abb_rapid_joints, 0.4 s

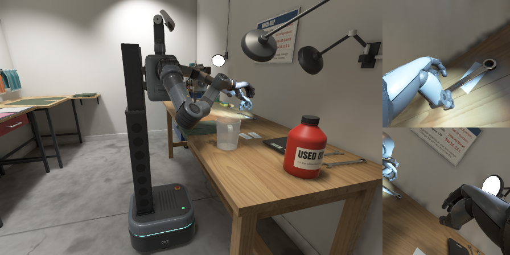R joints 4 55 -26 140 -4 -56 58, 533 -170 222, 56 10 -82, 81 13 57, 20, tips 17 29 124, 25 65 125, 6 65 124, -14 66 121. L joints 73 46 -92 70 55 -44 69, 757 208 49, 0 0 -100, -99 -13 0, 22, tips 17 -20 107, 26 -73 109, 6 -44 75, -13 -41 67. Torso joints 637. Base. Camera -53 -1161 389, 23 92 -31, 97 -24 0
T_ROB_R: MoveAbsJ [3.6,54.8,-25.6,140.4,-3.6,-56.2,57.6], vmax, fine, tool0;
T_ROB_R: g_MoveTo 19.6;
T_ROB_R: Set_thumb [17.2,28.5,123.5];
T_ROB_R: Set_index [25.1,64.6,124.8];
T_ROB_R: Set_middle [5.6,64.7,124.3];
T_ROB_R: Set_ring [-14.2,65.5,120.9];
T_ROB_L: MoveAbsJ [73.2,45.8,-91.6,69.6,54.9,-43.6,68.7], vmax, fine, tool0;
T_ROB_L: g_MoveTo 22.0;
T_ROB_L: Set_thumb [17.0,-20.0,107.2];
T_ROB_L: Set_index [26.4,-73.2,108.5];
T_ROB_L: Set_middle [5.6,-43.8,75.0];
T_ROB_L: Set_ring [-13.1,-40.5,66.8];
Set_torso [637.2];
Set_base [0.0,0.0,0.0];

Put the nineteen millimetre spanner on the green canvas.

T_ROB_L: MoveAbsJ [72.3,45.0,-91.7,68.4,54.0,-42.9,69.1], vmax, fine, tool0;
T_ROB_L: g_MoveTo 22.1;
T_ROB_L: Set_thumb [17.1,-20.2,107.3];
T_ROB_L: Set_index [26.0,-73.3,108.6];
T_ROB_L: Set_middle [5.6,-43.8,75.4];
T_ROB_L: Set_ring [-13.1,-40.8,66.7];
